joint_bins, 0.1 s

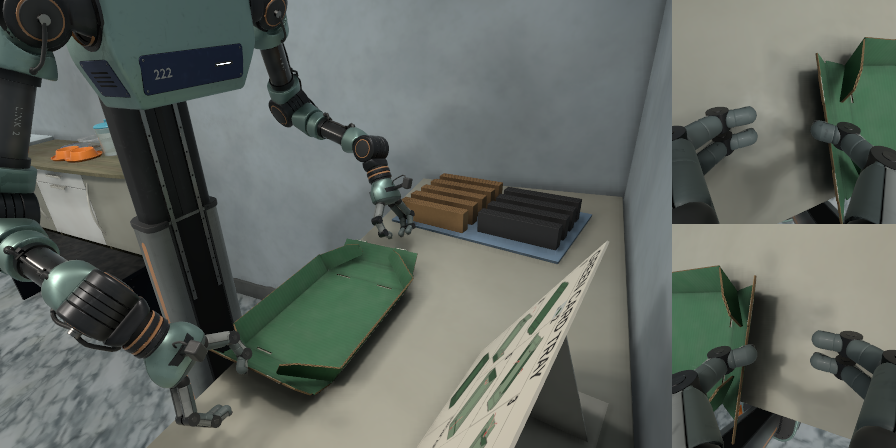R joints -14 25 98 53 -59 73, 432 -264 61, 39 43 -81, 26 -90 -35, 49, tips 0 -33 130, 12 33 132, -12 32 132. L joints -27 28 107 42 -48 89, 382 292 54, 48 -28 -83, -9 -96 27, 49, tips 0 33 131, 12 -32 132, -12 -32 132. Torso joints 875. Base. Camera 876 -508 547, -59 68 -43, 78 62 -9

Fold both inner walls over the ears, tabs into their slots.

128 127 125 127 130 127 115 128 127 130 128 129 129 128 129 129 127 124 127 119 130 131 116 128 129 129 128 127 129 128 127 129 128 128 128 128
